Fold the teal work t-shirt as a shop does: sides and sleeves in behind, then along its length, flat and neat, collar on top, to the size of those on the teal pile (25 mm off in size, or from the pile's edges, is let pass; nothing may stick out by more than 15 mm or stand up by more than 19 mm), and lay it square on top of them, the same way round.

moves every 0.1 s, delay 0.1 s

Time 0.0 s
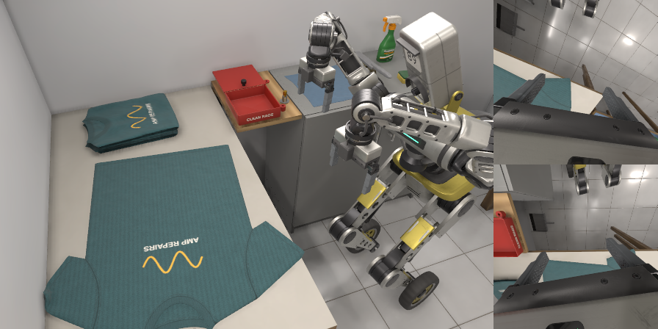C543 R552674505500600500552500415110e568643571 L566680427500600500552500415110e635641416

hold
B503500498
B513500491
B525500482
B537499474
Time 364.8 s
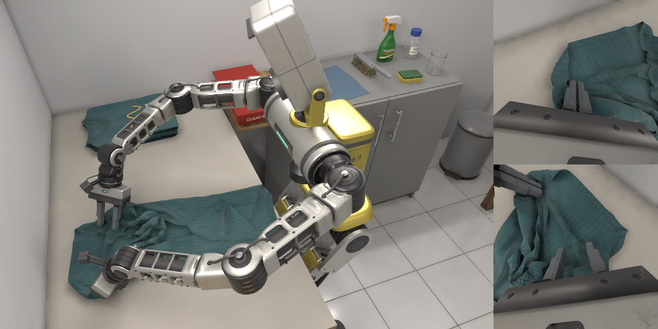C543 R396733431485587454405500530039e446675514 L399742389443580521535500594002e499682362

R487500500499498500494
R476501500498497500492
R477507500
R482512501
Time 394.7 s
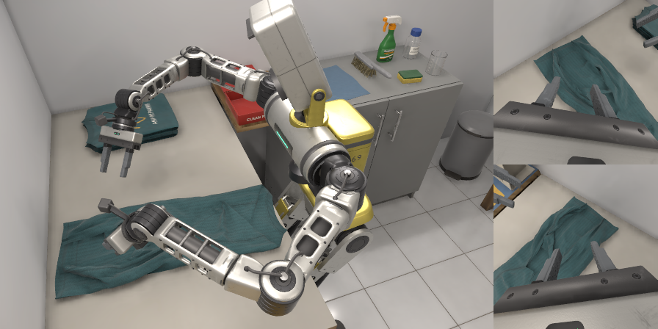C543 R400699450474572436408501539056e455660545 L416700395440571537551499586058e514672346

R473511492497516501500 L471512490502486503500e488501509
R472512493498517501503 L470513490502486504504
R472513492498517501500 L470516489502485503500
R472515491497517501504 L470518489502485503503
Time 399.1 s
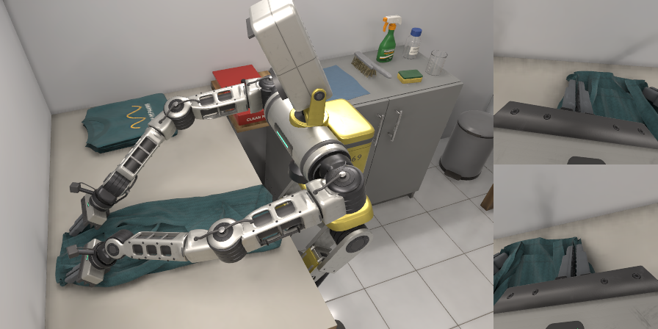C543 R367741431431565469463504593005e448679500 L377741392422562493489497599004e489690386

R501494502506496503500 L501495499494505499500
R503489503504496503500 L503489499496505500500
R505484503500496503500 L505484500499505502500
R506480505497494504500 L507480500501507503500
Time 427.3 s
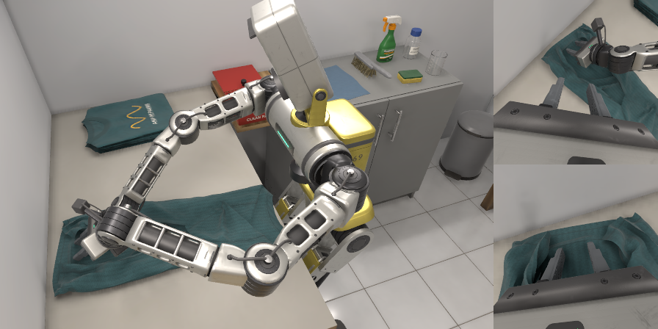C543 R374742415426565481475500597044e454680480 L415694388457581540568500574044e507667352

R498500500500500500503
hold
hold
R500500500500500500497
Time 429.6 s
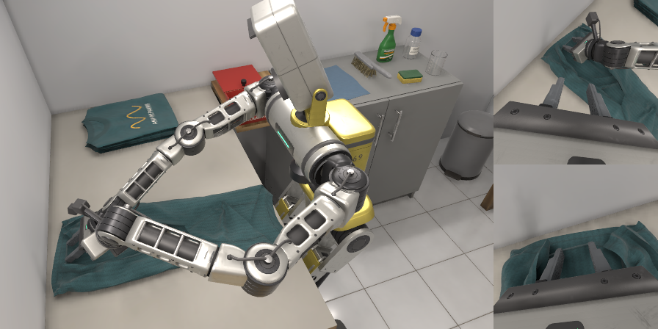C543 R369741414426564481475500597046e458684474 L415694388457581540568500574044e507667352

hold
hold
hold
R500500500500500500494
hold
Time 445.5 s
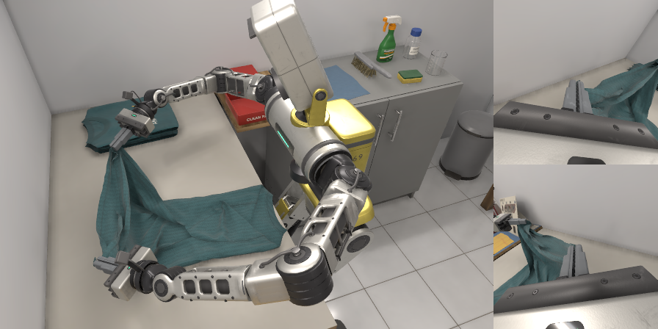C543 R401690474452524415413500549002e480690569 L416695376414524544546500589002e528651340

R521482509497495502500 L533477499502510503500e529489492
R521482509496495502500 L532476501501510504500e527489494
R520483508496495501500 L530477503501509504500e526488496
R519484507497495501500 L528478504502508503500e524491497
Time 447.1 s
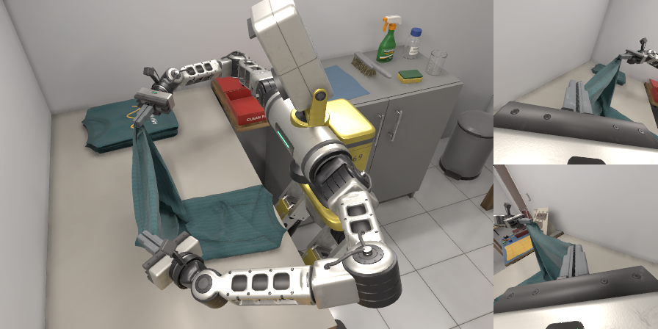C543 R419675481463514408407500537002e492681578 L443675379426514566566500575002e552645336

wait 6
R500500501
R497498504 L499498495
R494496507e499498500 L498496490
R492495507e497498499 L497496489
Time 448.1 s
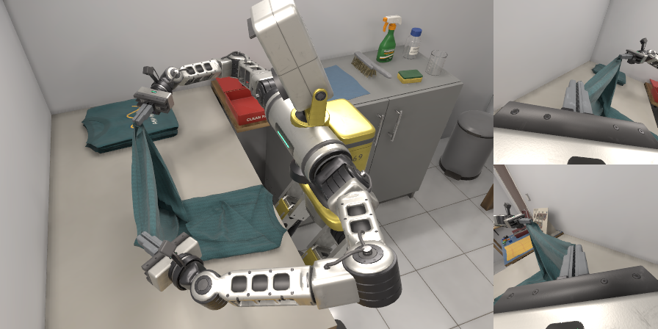C543 R417675482463514408407500537002e492681578 L442674377426514566567500575002e551645336

R493495507e499499500 L497496489
R496498505e500500500 L499497493
R498499502
hold
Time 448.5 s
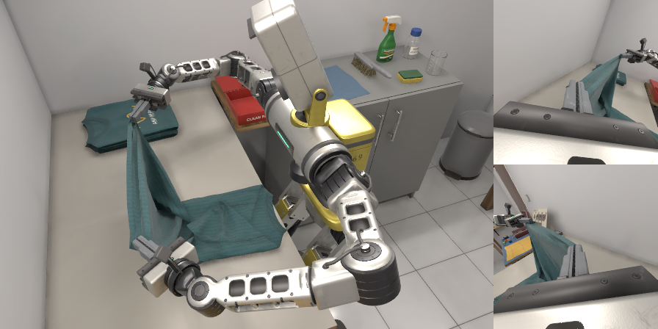C543 R415673484463514408407500537002e491681578 L442673374426514566567500575003e551644336

L500500499
hold
hold
hold
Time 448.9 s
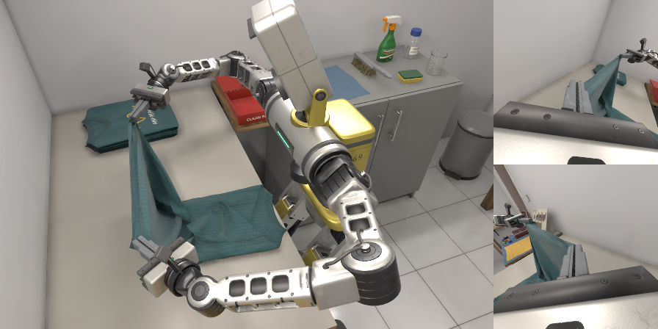C543 R415673484463514408407500537002e491681578 L441673374426514566566500575003e551644336

hold
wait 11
L500500500e502508497
Le504514495
Le504515495
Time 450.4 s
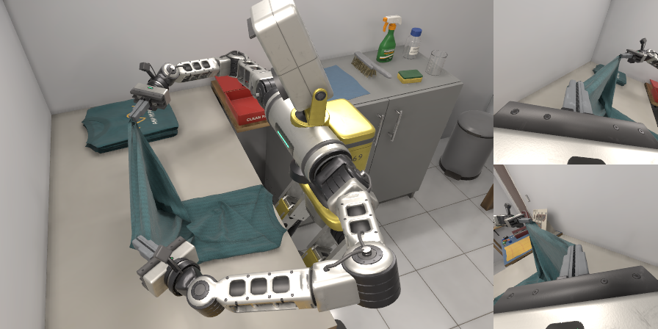C543 R415673484463514408407500537002e491681578 L441673374426514566567500575003e552647335

Le503514496
hold
hold
hold
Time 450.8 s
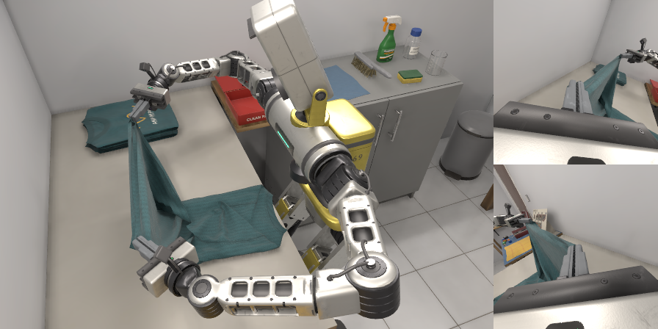C543 R415673484463514408407500537002e491681578 L441673374426514566566500575003e553651334

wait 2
R503499501500499501500 L504499499500501500500
R507498501499497501500 L508498500500502500500
R513496500499496500500 L512496500501504501500
R516495501499495500500 L516494500501506501500
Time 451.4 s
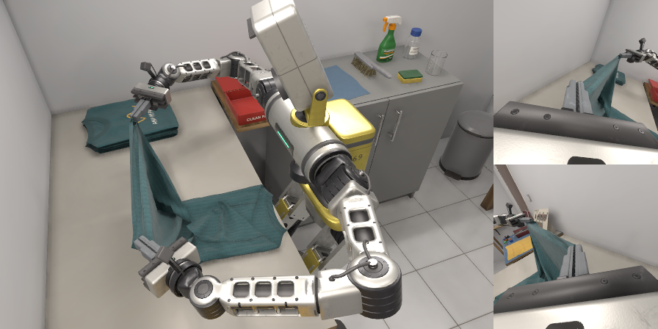C543 R417673484466513407406500535002e493683578 L444673374427514567568500573003e555651334

R518494501499494500500 L518494500501506501500
R517494501498494501500 L518494501501506501500
R514496500499496501500 L514495500501505501500
R509497500499497500500 L509497500
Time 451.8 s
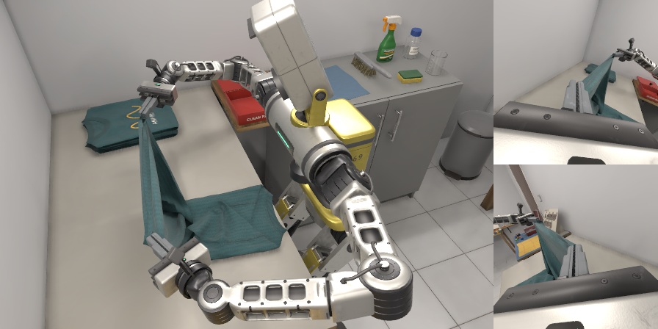C543 R425670485473511404404500527002e495688578 L451670374433511574574500567003e559651334

R504498501 L504499499500501500500
R501499501
hold
hold
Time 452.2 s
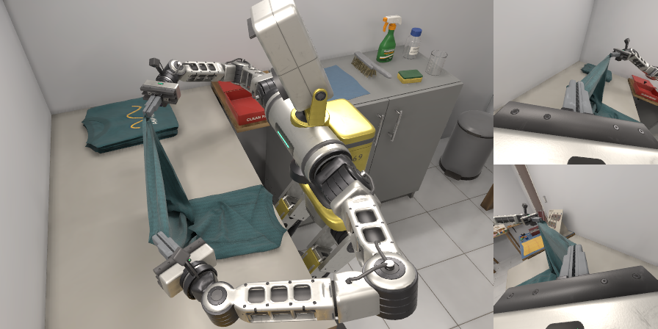C543 R426670485475510404403500525002e495689578 L453670374434511575575500566003e560651334

B499500500
L501500500 B493500500
B480500500
B465500500
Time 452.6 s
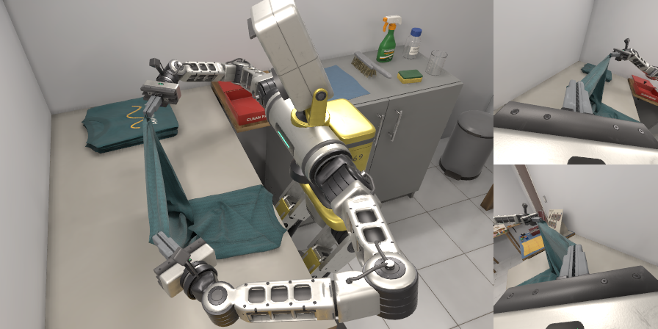C543 R428670485475510404403500525002e499689579 L454670375434511575575500566003e563651335

B453500500
B447500500
B445500500
B449500500
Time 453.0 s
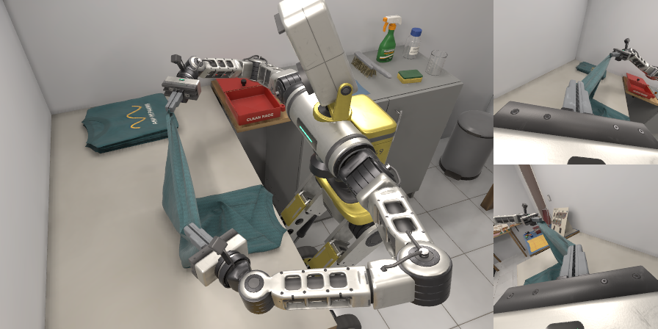C543 R448669492475510404403500525002e520689586 L474670382434511575575500566003e585651342

B458500500
R499501500 B472500500
B488500500
L498501499
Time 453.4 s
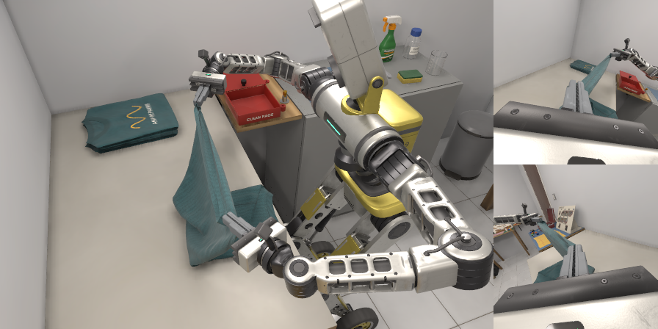C543 R464669498475510404403500526002e533689591 L490669387434511574575500566003e597651347

hold
hold
hold
hold
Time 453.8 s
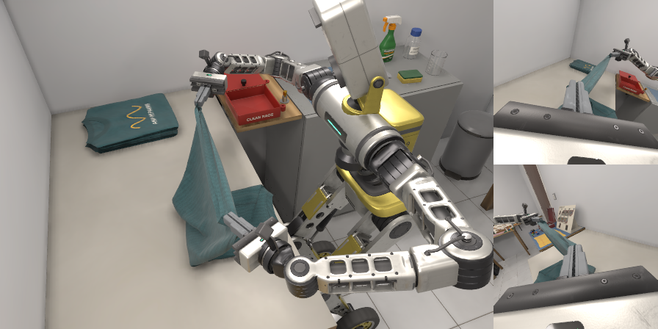C543 R463670498475510404403500525002e532689591 L489670387434511575575500566003e597651347

R500500500 L500500500
hold
hold
hold
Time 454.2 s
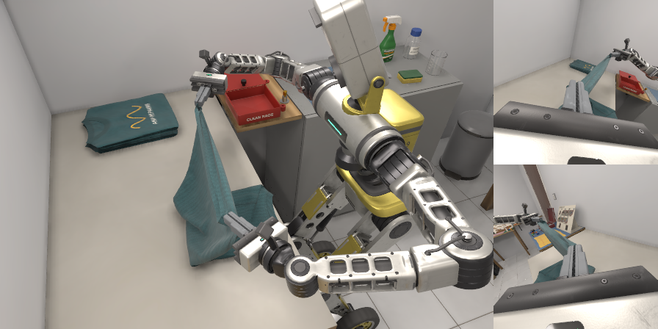C543 R463670498475510404403500525002e532689591 L489670387434511574575500566003e597651347

hold
hold
hold
hold
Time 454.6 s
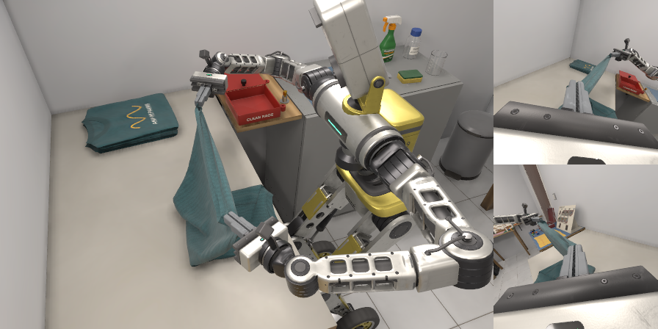C543 R463670498475510404403500525002e532689591 L489670387434511575575500566003e597651347

hold
hold
hold
hold
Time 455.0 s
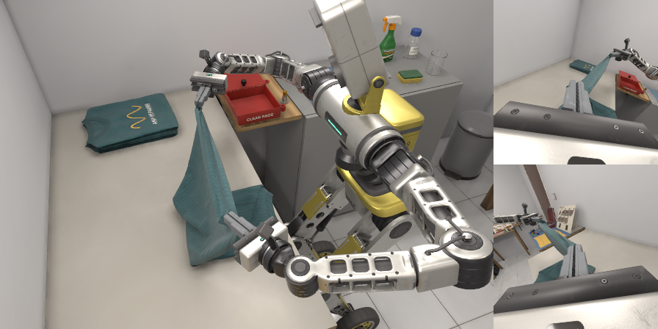C543 R463670498475510404403500525002e532689591 L489670387434511575575500566003e597651347

hold
R500504500 L500504500
R500508500 L500508500
R500510500 L500510499
R500509501 L501509499
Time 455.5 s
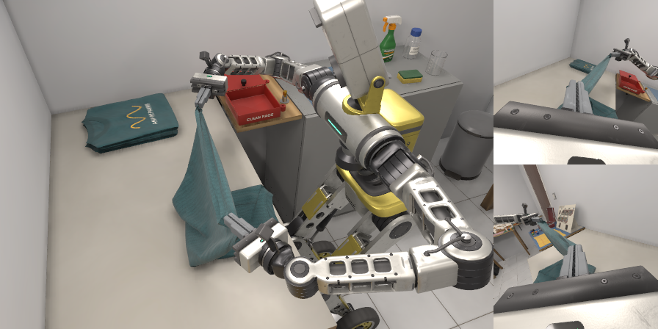C543 R463672498475510404403500526002e533691590 L489672387434511575575500566003e596652347

R500506501 L501505500
hold
L500500500
hold
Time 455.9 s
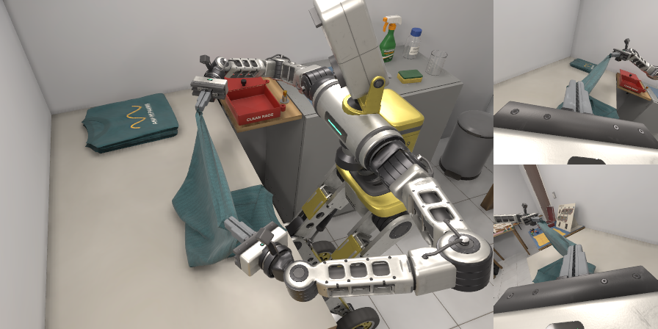C543 R463674498475510404403500525002e533692590 L489674387434511575575500566003e596652346

B501500500
B508500500
B521500500
B536500500
B548500500
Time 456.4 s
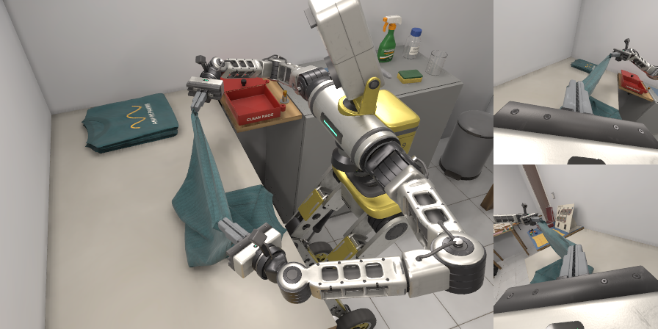C543 R456674495475510404403500526002e525692587 L482674385434511574575500566003e588652344

L499501499 B555500500
B555500500
B550500500
B540500500
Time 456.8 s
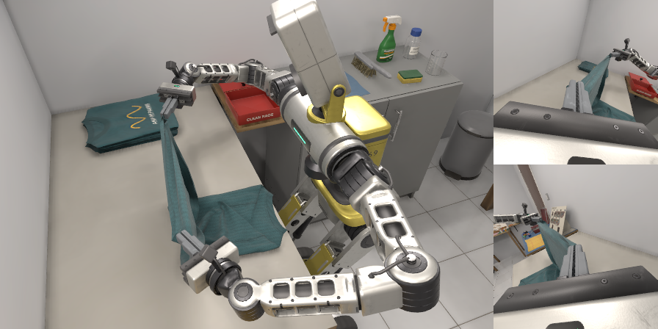C543 R433674487475510404403500525002e503692579 L459674376434511575575500566003e566652336

B527500500
B512500500
hold
hold
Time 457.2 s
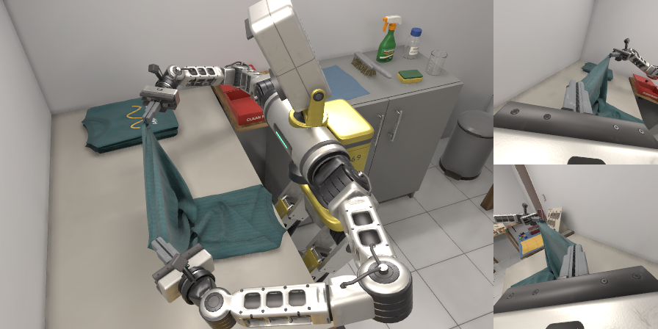C543 R426674484475510404403500525002e496692577 L452674374434511575575500566003e559652333

hold
hold
R500500500
hold
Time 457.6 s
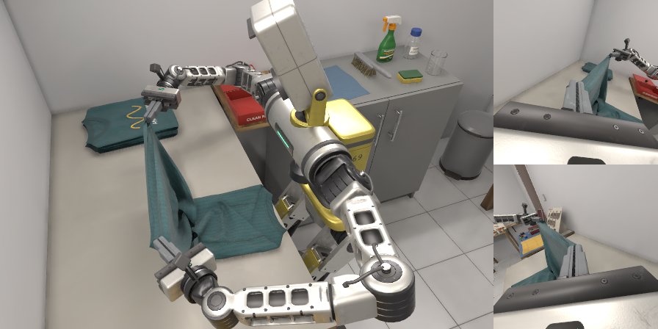C543 R426674484475510404403500525002e496692577 L452674374434511575575500566003e559652333

hold
L500500500
hold
hold
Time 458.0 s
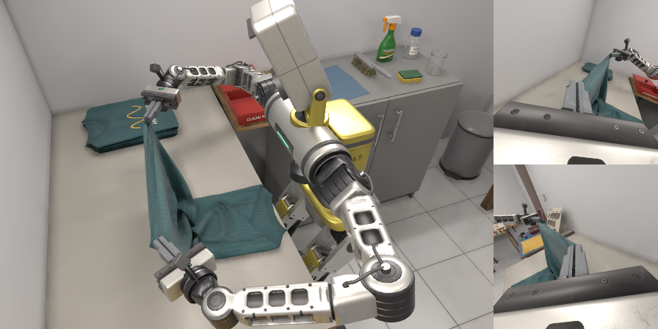C543 R426674484475510404403500525002e496692577 L452674374434511575575500566003e559652333

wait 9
R498500500 L498500499
R496501499501501500500 L496501499500499500500
R492501498501503500500 L492502498499497499500
R488502498502504500500 L489502497498496499500
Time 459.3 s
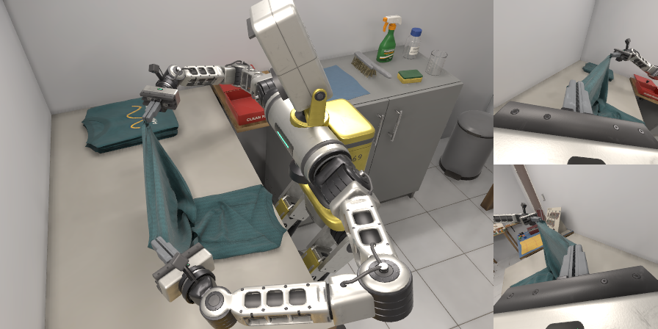C543 R424674484473511404404500527002e495690577 L450674374433511573574500568003e558652333

R483504498503505499500 L484503496498495498500
R479505496503506499500 L479505495498494498500
R475507495503507499500 L475508494497493497500
R471510496504509498500e484492494 L473511494496492496500
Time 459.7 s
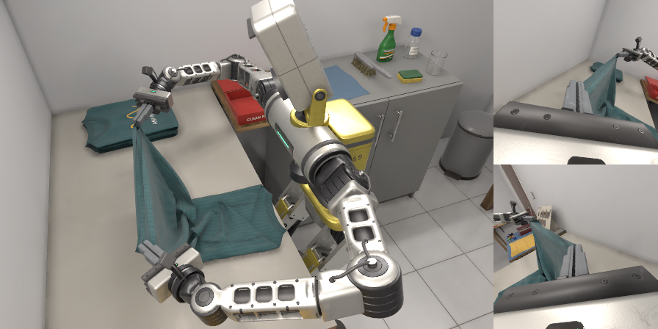C543 R416677482465516408407500535002e490682577 L441677372427516566567500574003e551649334

R468514496506510498500e482504490 L470514494496491496500
R467517494506510497500e479509486 L467516493496489495500
R466519493506511497500e480511485 L467520492497489495500
R467522494506511497500 L468522493496489495500
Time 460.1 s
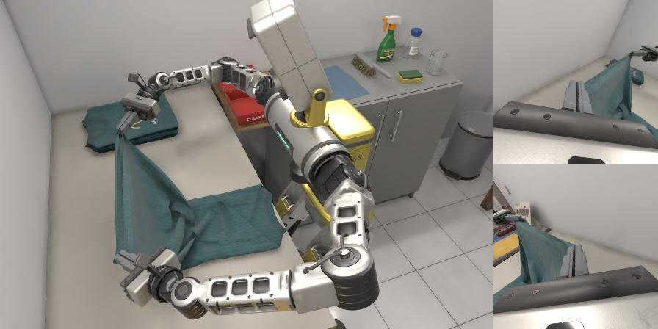C543 R401684480452525416413500549002e481685571 L427684369420525554556500583003e540648337

R469525494506511496500 L469524493496490494500
R470526495506510496500 L471525494497490494500
R472527496506509496500 L473528494497490494500
R474529496506509496500 L474529495497491494500
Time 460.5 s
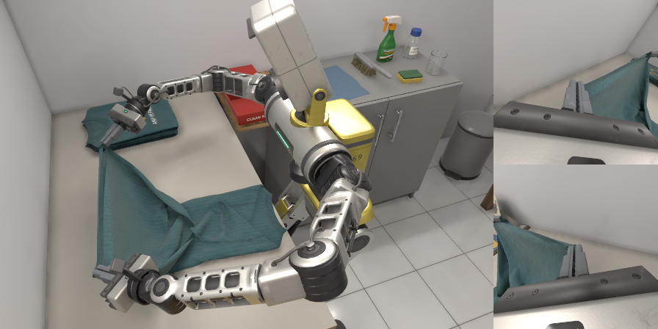C543 R388695477443535426421500561002e473690564 L414695367415535540543500590002e527649341

R476531496505509496500 L476530496497492494500
R477531497505509496500 L478531495497492494500
R479532497505508496500 L480533495498492494500
R481533497504507496500 L481534496498492494500
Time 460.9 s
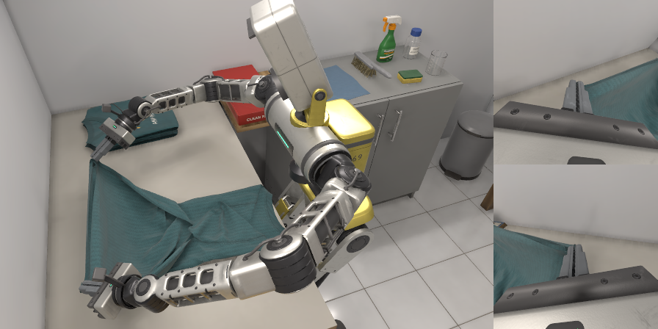C543 R378709476437544437429500571002e468695555 L404709365415544529532500595002e515653347

R483534498504507496500 L483534497498493494500
R485534499504506496500 L486533498498494495500
R488532499504505497500 L489532498499495496500
R491529499503504497500 L491530498499496496500
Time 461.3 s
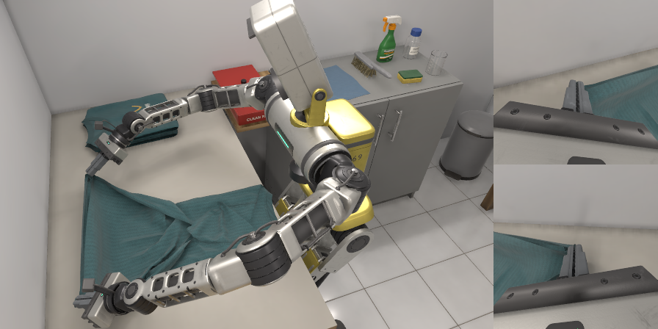C543 R371724475434551445436500577002e465700548 L397724364416551520523500597002e506660354

R494525499502503497500 L493525499499497496500
R496522500502503498500 L495521500499498497500
R497518501 L497517500500498498500
R498513500501501499500 L499514500
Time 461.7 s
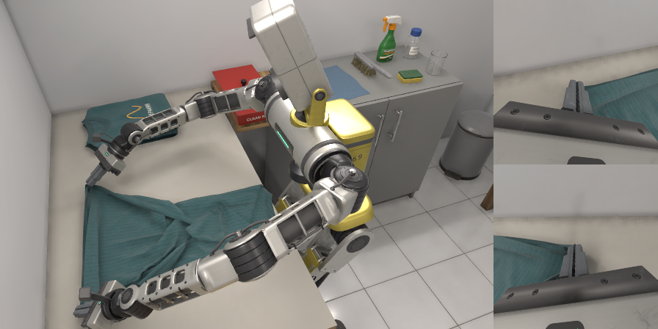C543 R369734474434555449439500579002e464703544 L395734364418555517520500598002e501665359

R498508500 L499509499499499499500
R499505500 L499505499
R499503501500501500500 L500502500
R500501500
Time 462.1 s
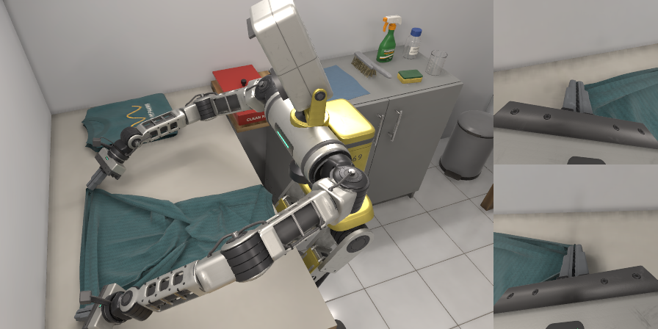C543 R368737475434556449439500579002e464704543 L394736364419556515519500598002e500667360

R500499500
hold
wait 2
R500499500 L499498500
R499498500 L499497500500499500500
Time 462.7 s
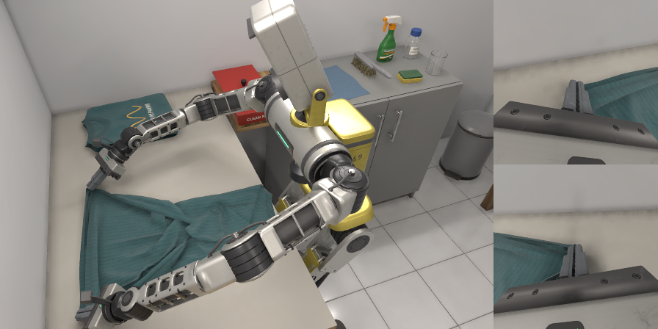C543 R368736474434556450439500580002e464704543 L394737364419556515519500598002e500667360

R499497500 L498494500
R499495499 L497491501500499501500
R499493498500501500500 L495487502
R499492497 L494485503500499501500
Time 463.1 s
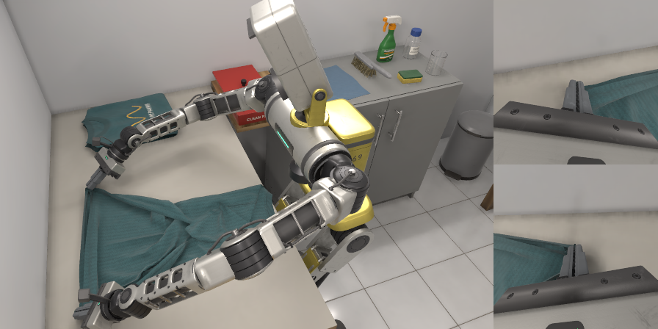C543 R368735474434556450440500580002e464704543 L393733364418555515518500598002e499664360

R498491496500501500500 L492482507500498501500
R498490496 L491481510500498501500
R498488494500501500500 L489480514501498501500
R498488492500502500500 L487481517501498501500
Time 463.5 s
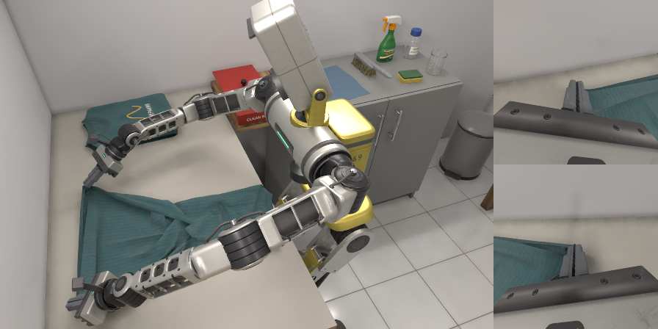C543 R367731472433556451441500580002e462703541 L390725368417554513515500599002e497659364

R497488491 L486483520500498502500
R497488491500501500500 L486486523500498502500
R498489490 L486490525500498502500
R498490489500502500500 L486493526500498501500
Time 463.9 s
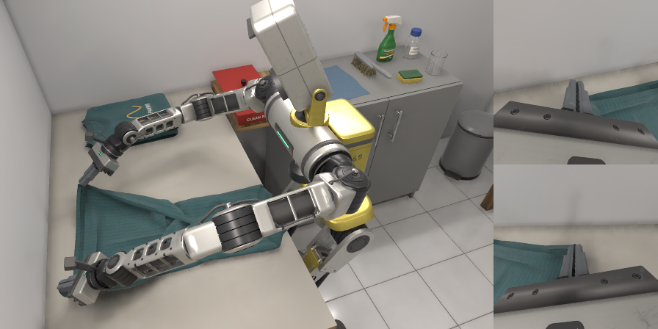C543 R366725468432556452442500582002e460701538 L384718377415552511512500599002e493656372

R498490488 L486496527500498501500
R498491488500502500500 L487499528500499502500
R498492487 L488504528500499502500
R498493486500501500500 L488506527
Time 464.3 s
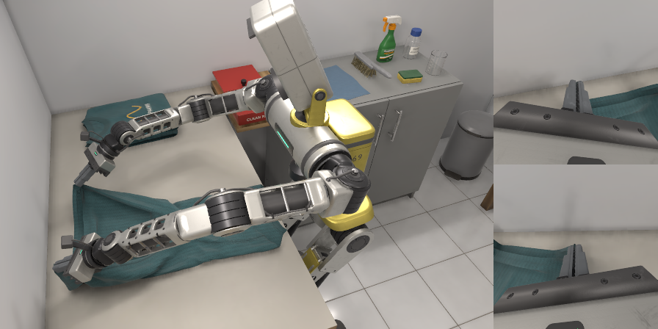C543 R365721463431556454444500583002e458701534 L378717389414550509510500599002e489658380

R498494486500501500500 L489509527500499501500
R499494486500502500500 L490512526
R500496486 L492516524501499501500
R499496486500501500500 L494518522500499501500
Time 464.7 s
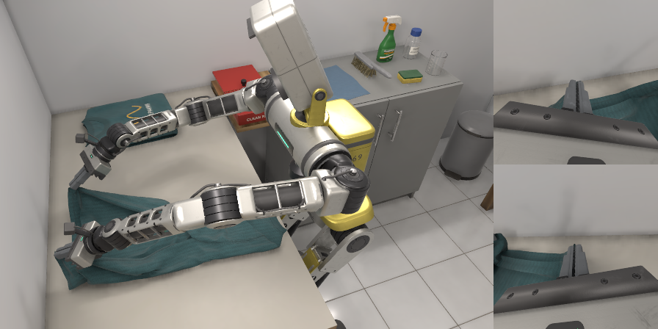C543 R365718457430556455446500584002e456700528 L373722401413549508509500600002e485665390

R499497486500501500500 L496519518e497525511
R500498488500502500500 L497519514e499524510
R501499490 L498518510e501523508
R500498492 L499515507e501520506
